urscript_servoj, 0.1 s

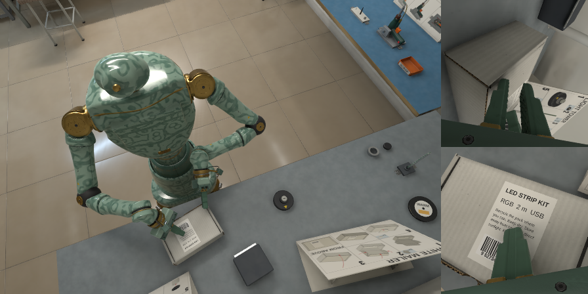R joints 48 22 -49 105 67 -89 -146, 535 -27 89, 41 45 -79, 74 -67 0, 0. L joints 42 42 -75 132 9 -87 20, 462 100 92, 86 -22 -45, 48 10 87, 15. Torso joints 301. Base. Camera 785 121 1206, -45 11 -89, 33 94 -6
servoj([0.8448, 0.3799, -0.8516, 1.8256, 1.1681, -1.5539, -2.5456]) # right
rq_move(255) # right
servoj([0.7318, 0.7284, -1.3072, 2.2988, 0.1582, -1.5101, 0.3561]) # left
rq_move(219) # left
set_torso([0.301])
set_base([0.000, 0.000, 0.0000])

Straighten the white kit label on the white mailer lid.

servoj([0.8253, 0.3488, -0.8954, 1.8859, 1.1204, -1.5973, -2.4497]) # right
servoj([0.7330, 0.7266, -1.3081, 2.2899, 0.1637, -1.5071, 0.3548]) # left
rq_move(217) # left
set_base([0.000, 0.000, 0.0004])
